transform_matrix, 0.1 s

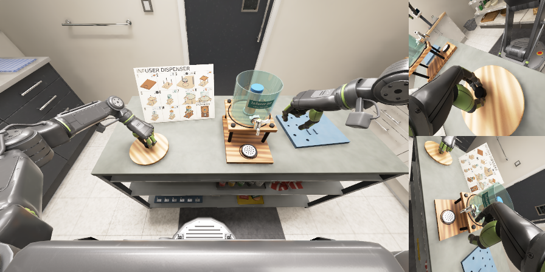R 412 -295 278, 13 -12 -98, 71 71 0, 22, tips 15 22 124, 15 72 126, 7 44 74, -10 40 66, -22 39 60. L 487 278 48, 0 0 -100, 38 93 0, 23, tips 16 -23 124, 25 -62 126, 6 -61 125, -10 -42 56, -22 -41 51. Base. Head 0 52. Camera 98 -1 603, 62 0 -78, 0 -100 0
right matrix: -0.696 0.707 0.126 0.412 0.697 0.707 -0.119 -0.295 -0.173 0.005 -0.985 0.278; gripper: 0.022; thumb: 0.015 0.022 0.124; index: 0.015 0.072 0.126; middle: 0.007 0.044 0.074; ring: -0.010 0.040 0.066; little: -0.022 0.039 0.060
left matrix: -0.927 0.376 0.001 0.487 0.376 0.927 -0.002 0.278 -0.002 -0.002 -1.000 0.048; gripper: 0.023; thumb: 0.016 -0.023 0.124; index: 0.025 -0.062 0.126; middle: 0.006 -0.061 0.125; ring: -0.010 -0.042 0.056; little: -0.022 -0.041 0.051
base: 0.000 0.000 0.000
head: 0.001 0.899

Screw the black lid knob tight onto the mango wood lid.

right matrix: -0.696 0.707 0.125 0.412 0.697 0.707 -0.118 -0.295 -0.172 0.005 -0.985 0.278; middle: 0.007 0.044 0.075; ring: -0.010 0.040 0.065; little: -0.021 0.039 0.060
left matrix: -0.642 0.767 -0.009 0.487 0.767 0.642 0.000 0.280 0.006 -0.007 -1.000 0.047; gripper: 0.009; thumb: 0.018 -0.045 0.118; index: 0.022 -0.049 0.122; middle: 0.005 -0.052 0.121; ring: -0.011 -0.042 0.056; little: -0.021 -0.041 0.051
head: 0.000 0.898
